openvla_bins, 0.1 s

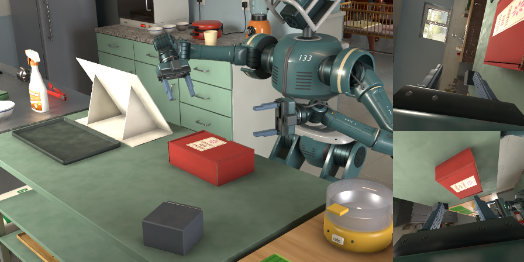R -52 -124 1902, 31 90 -30, 91 -18 38, 70. L 188 -30 1707, -93 16 -34, 4 94 34, 73. Base. Camera 777, -3 -93 -36

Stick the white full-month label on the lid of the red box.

128 128 128 128 128 128 161 131 127 117 128 130 129 184 128 128 128
